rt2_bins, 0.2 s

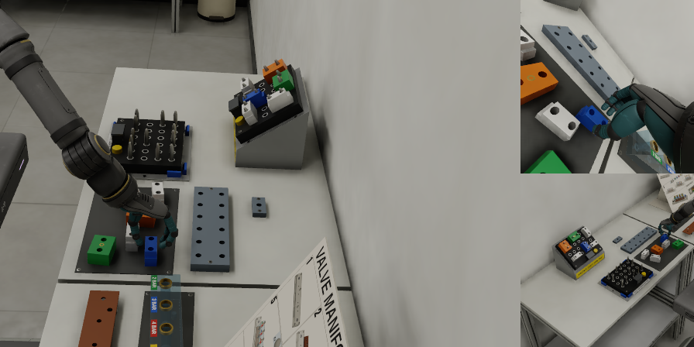R 484 -192 45, 0 0 -100, 100 5 0, 29, tips 12 18 105, 18 60 105, 3 60 105. Base. Camera 568 -1222 880, 8 83 -55, 100 -5 8

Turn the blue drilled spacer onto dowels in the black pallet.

0 128 128 123 128 128 128 165 128 128 128 128 128 128 128 128 128 128 128 128
